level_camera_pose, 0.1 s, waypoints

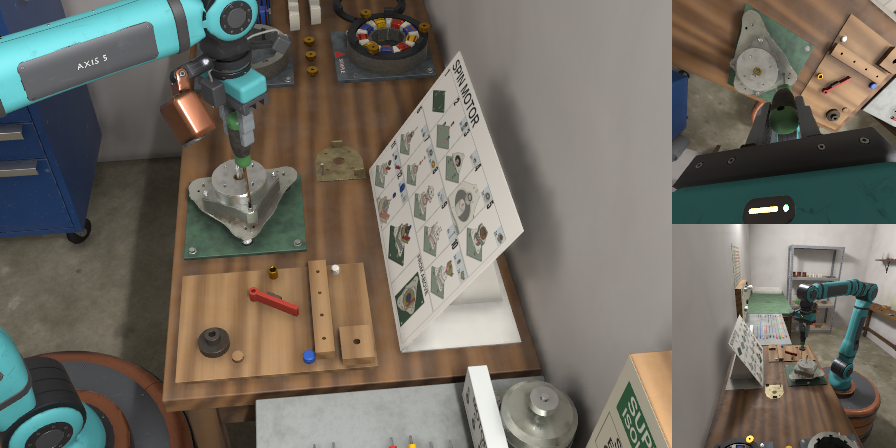R -163 759 922, 0 100 0, 70 0 -71, 31. Camera 1801, -1 73 69, 100 1 0
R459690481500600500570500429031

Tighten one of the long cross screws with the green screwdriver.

R459688481500600500578500437022
